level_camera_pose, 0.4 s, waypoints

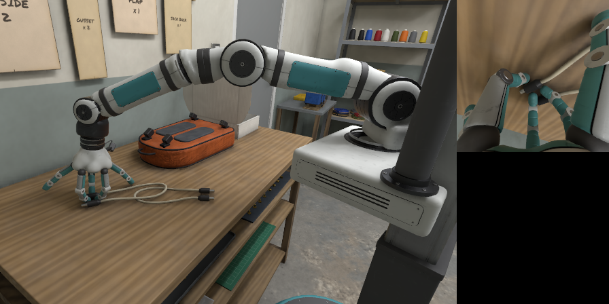R -376 436 657, -12 99 -6, 47 0 -88, 29, tips 0 -23 147, 112 -36 129, 13 18 146, -13 19 147, -112 -36 129. Base. Camera 452, 2 39 92, 100 -5 0
R406609414488599494547500412029t500500500i500500500m500500500r500500500l500500500 B500500500

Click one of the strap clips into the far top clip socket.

R406610414487599494547500412015t500506500m496495501r504494500
